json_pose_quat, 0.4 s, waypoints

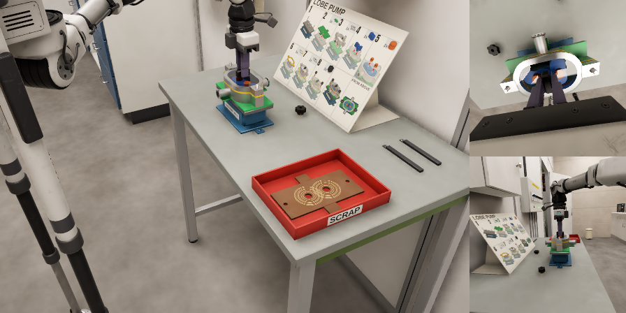R 705 -181 148, 0 0 -100, -34 -94 0, 16. Camera -76 -941 633, 56 58 -58, 70 -71 -3
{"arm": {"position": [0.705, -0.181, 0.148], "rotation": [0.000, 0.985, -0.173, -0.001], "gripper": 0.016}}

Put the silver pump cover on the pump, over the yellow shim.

{"arm": {"position": [0.705, -0.181, 0.147], "rotation": [0.000, 0.985, -0.174, 0.001], "gripper": 0.032}}
